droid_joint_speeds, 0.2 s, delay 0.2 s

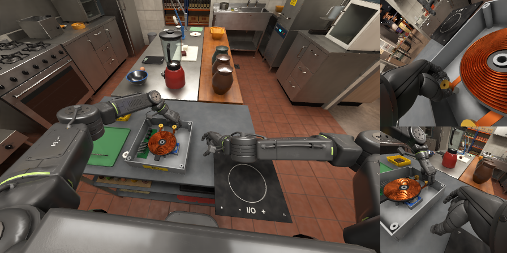R joints 77 46 -103 134 26 -57 106, 403 -25 153, -6 43 -90, 99 16 1, 40, tips 12 3 105, 13 75 105, 5 36 62, -8 34 56, -17 33 50. L joints 73 32 -96 60 125 -60 -86, 563 142 61, 1 -1 -100, 13 99 0, 16, tips 14 -25 104, 21 -53 105, 5 -55 105, -9 -36 47, -18 -35 43. Torso joints 826. Base. Head 6 51. Camera 129 8 630, 62 6 -78, 10 -99 0

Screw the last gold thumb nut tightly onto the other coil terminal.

[0.00, 0.00, 0.00, 0.00, 0.00, 0.00, 0.00, 0.51, 0.000, 0.000, 0.000, 0.000, 0.000, 0.000, 0.000, 0.000, 0.000, 0.000, 0.000, 0.000, 0.000, 0.000, 0.000, 0.00, 0.00, 0.01, 0.01, -0.01, 0.00, 0.00, 0.77, 0.000, 0.020, 0.005, 0.005, -0.016, 0.005, 0.000, -0.016, 0.005, 0.000, 0.000, 0.000, 0.000, 0.000, 0.000, 0.000, 0.000, 0.000, 0.00, 0.00, 0.00]
